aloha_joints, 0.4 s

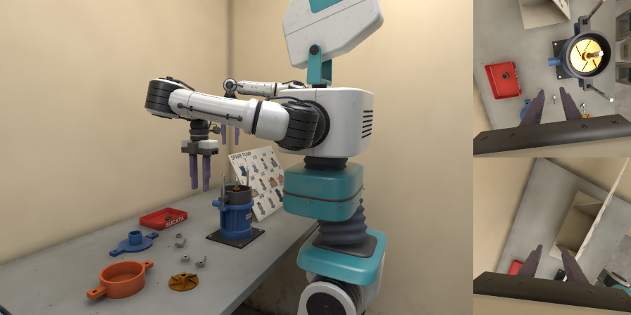R joints 115 37 -109 64 -70 95 -80, 566 -300 303, 0 0 -100, -97 -26 0, 50. L joints 102 23 -101 95 -79 83 -21, 453 70 186, -1 0 -100, -100 2 1, 39. Torso joints 396. Base. Camera -190 880 457, 51 -84 -16, -85 -52 1
[1.787, 0.402, -1.770, 1.667, -1.378, 1.445, -0.362, 0.31, 2.014, 0.638, -1.911, 1.124, -1.227, 1.664, -1.392, 0.39, 0.396, 0.000, 0.000, 0.000]

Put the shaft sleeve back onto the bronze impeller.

[1.636, 0.412, -1.873, 1.522, -1.497, 1.301, -0.501, 0.31, 2.015, 0.637, -1.911, 1.123, -1.226, 1.666, -1.392, 0.39, 0.396, 0.000, 0.000, 0.000]
